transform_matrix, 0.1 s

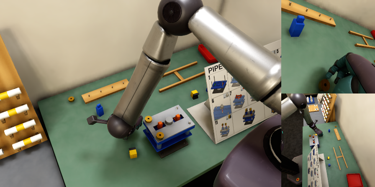R 510 137 19, 0 -1 -100, 65 -76 1, 18, tips 15 24 124, 16 69 125, 6 44 74, -10 41 66, -22 39 59. Camera 64 433 807, 53 -43 -73, -63 -78 0
matrix: 0.763 0.646 0.004 0.510 0.646 -0.763 -0.005 0.137 -0.001 0.007 -1.000 0.019; gripper: 0.018; thumb: 0.015 0.024 0.124; index: 0.016 0.069 0.125; middle: 0.006 0.044 0.074; ring: -0.010 0.041 0.066; little: -0.022 0.039 0.059

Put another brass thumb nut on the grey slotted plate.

matrix: 0.763 0.646 0.005 0.510 0.646 -0.763 -0.006 0.137 0.000 0.008 -1.000 0.015; gripper: 0.020; thumb: 0.015 0.022 0.124; index: 0.015 0.071 0.125; little: -0.021 0.039 0.059
